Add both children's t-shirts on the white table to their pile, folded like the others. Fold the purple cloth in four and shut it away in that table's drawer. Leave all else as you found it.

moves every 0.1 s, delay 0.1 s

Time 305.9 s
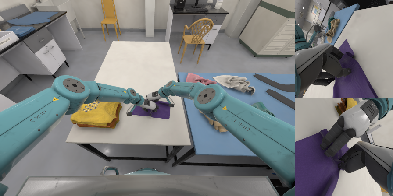C551 R508655368499596529400497503000t516536624i521550625m505546625e552567303 L504655350507597524400506504028t515475624i521432626m504431625e440561306 E500552

hold
L500504500
hold
hold
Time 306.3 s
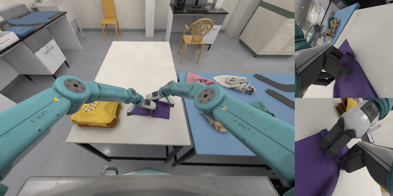C551 R508655368499596529400497503000t516536624i521550625m505546625e552567303 L504655350506597524400505504028t514474624i521432626m504431625e440561306 E500552

Lt501500501
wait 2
Lt501495500i500506500m500504500
L501504500t501494500
L502503500t501494500i500506500m500504501
L503503499t501494499i500506499m500504500
L503504499t501493499i500506499m500505500
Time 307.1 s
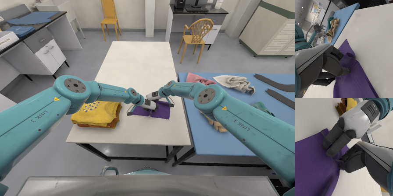C551 R508655368499596529400497503000t516536624i521550625m505546625e552567303 L505655350506597524400505504020t514471625i521437626m504435625e441561306 E500552

Li500506500m500506500
L502503499m500505500
L502503499t501496500i500504500m500505500
L502504500t501496500i500505500m500505500
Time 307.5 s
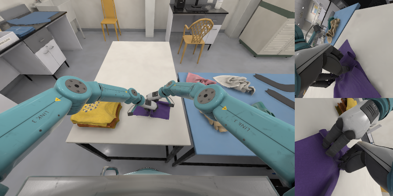C551 R508655368498596529400497503000t516536624i521550625m505546625e552567303 L506655350507597524400506504008t514466624i521444625m504441625e441561306 E500552

L502504500i500505500m500505500
Lt501495500i500505500m500506500
L501505500t501494500i500505499m500506500
L501505499t501498499i500501499m500506499
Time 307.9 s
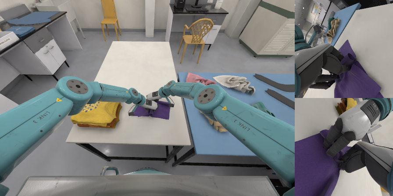C551 R508655368499596529400497503000t516536624i521550625m505546625e552567303 L507655350507597524400506504002t514465625i521448626m504446626e442562306 E500552

Lt501490497i499506498m500504498
L500504499t503477491i498515494m501508495
Lt505465484i497522489m501511493
Lt506461481i498525487m501513493
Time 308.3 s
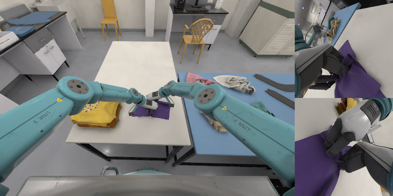C551 R508655368498596529400497503000t516536624i521550625m505546625e552567303 L507655350507597524400506504000t513465625i520450625m504449626e442562306 E500552

L500504500
L500505499i497524487
hold
Lm497512493
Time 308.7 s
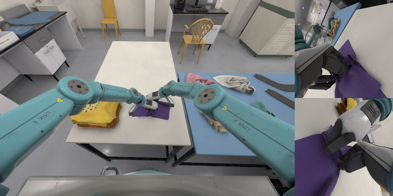C551 R508655368499596529400497503000t516536624i521550625m505546625e552567303 L507655350507597524400506504000t514464625i521450625m508450626e443562306 E500552

hold
hold
hold
R501497500 L499498498
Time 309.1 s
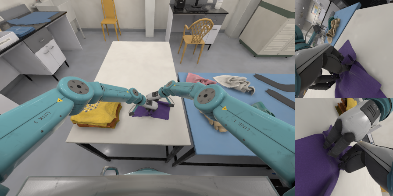C551 R508655368499596529400497503000t516536624i521550625m505546625e552567303 L507655350507597524400506504000t514464625i521450625m502451625e443562306 E500552

R501489499 L499491498
R501478499t503531486i498479489m501490494e524471513 L499479498
R501470498t502524491i498484493m500492496e525469513 L500471498t505468486i497520490m503508495
R500466499t501516494i499489495m501495497e522469509 L499467497t504474490i498516493m503506497
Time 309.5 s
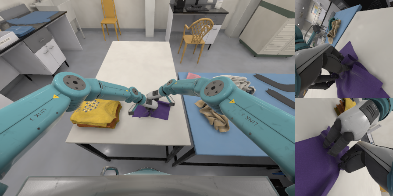C551 R508650367499596529400498504000t516537624i521550625m504546625e557560306 L507650349507597524400506504000t514464625i522450626m502451625e440557307 E500552

R499467499t501516495m502496498e518471506 L500467497t503480493i498513495m502505498
R499468498i498488495e516473505 L500467498
R500468498e516474503 L500468498
R500468498e513474502 L500467498
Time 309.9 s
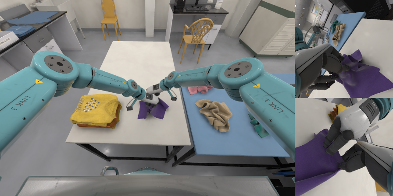C551 R508636367499596529400498504000t516537624i522550626m505546625e566547309 L507637348507597524400506504000t514464625i521451625m504450626e437543310 E500552

R500468498e511475501 L500468498
R500468498e509474500 L500468498m501506497
R500469498e508475499 L500469498
R500475498e504478499 L500474498
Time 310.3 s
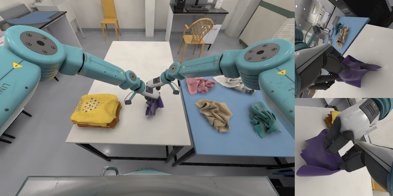C551 R508623366499596529400498504000t516537624i521550626m505547625e571536309 L507623348507597524400506504000t514464625i521451625m504450626e435530310 E500552

R500482498e501484500 L499481499
R500491499e502492499 L499490500
Re501499500
hold
